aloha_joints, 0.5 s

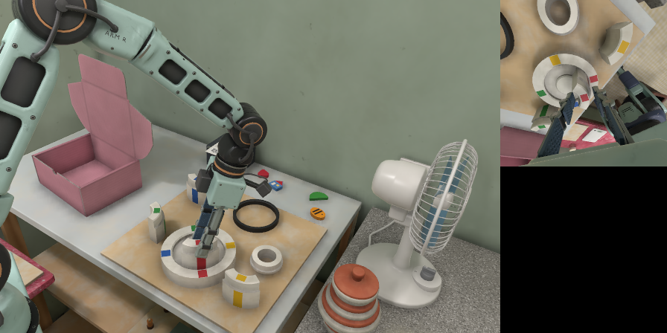R joints -22 33 -29 105 22 65 8, 429 29 108, -29 11 -95, -42 -91 2, 43. Torso joints 400. Camera 98 -525 711, 53 65 -54, 79 -61 5
[-0.393, 0.568, -0.507, 1.839, 0.387, 1.138, 0.131, 0.31, 0.400]

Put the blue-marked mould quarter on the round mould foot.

[-0.406, 0.546, -0.512, 1.788, 0.373, 1.203, 0.175, 0.31, 0.400]
